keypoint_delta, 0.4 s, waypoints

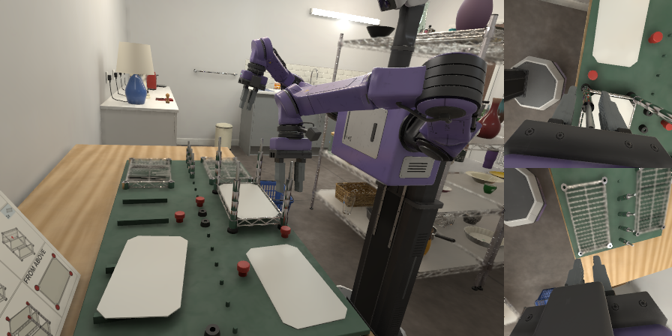R -11 144 1163, -20 98 -6, -94 -21 -28, 20. L 121 278 708, 7 97 -25, -96 0 -29, 40. Base. Camera 407, 3 32 95, 100 -10 0

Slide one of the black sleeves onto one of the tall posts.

R500500500 L486403518494501500503501503 B500500500
